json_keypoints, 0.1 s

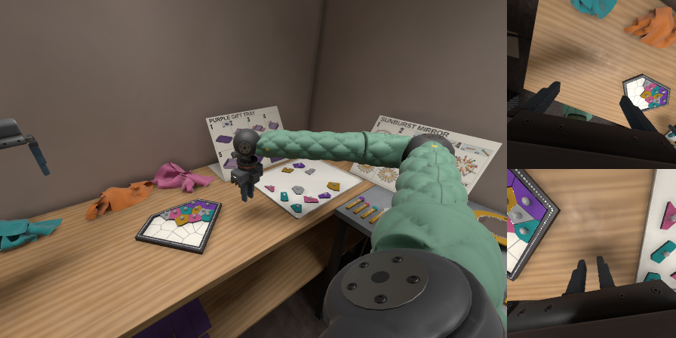R 568 -529 78, 0 0 -100, -2 -100 0, 20. L 788 -10 295, 0 0 -100, 0 -100 0, 110. Base. Camera 122 -72 551, 59 -64 -49, -74 -68 0
{"right": {"points": [567.7, -529.3, 197.6, 568.4, -509.1, 77.6, 567.4, -549.6, 77.6]}, "left": {"points": [787.9, -10.1, 414.9, 787.7, -74.8, 294.7, 787.6, 55.2, 295.0]}, "base": [0.0, 0.0, 0.000]}

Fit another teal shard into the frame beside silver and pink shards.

{"right": {"points": [523.7, -580.3, 195.3, 524.5, -559.7, 75.4, 522.2, -600.1, 75.3]}, "left": {"points": [788.1, -10.3, 414.8, 787.8, -74.9, 294.6, 787.8, 55.1, 295.0]}}
